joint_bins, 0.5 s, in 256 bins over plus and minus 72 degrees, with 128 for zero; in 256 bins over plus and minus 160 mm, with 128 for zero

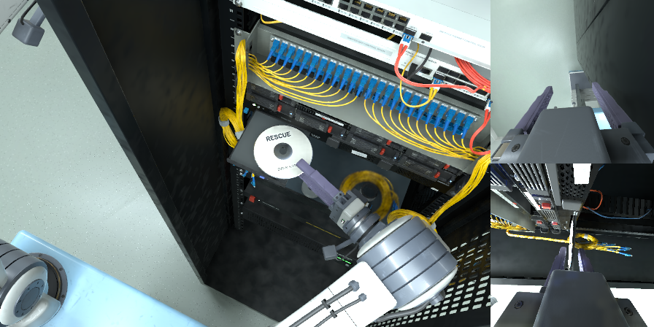R joints 29 53 113 82 89 -77, 708 -151 387, 37 93 -5, -2 -4 -100, 24. L joints 0 5 84 0 91 0, 636 185 629, 0 0 -100, 0 -100 0, 80. Torso joints 917. Camera 348 -198 1219, 35 17 -92, 44 -90 0

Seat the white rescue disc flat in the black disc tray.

122 124 129 131 117 130 77 128 128 128 128 128 128 255 128
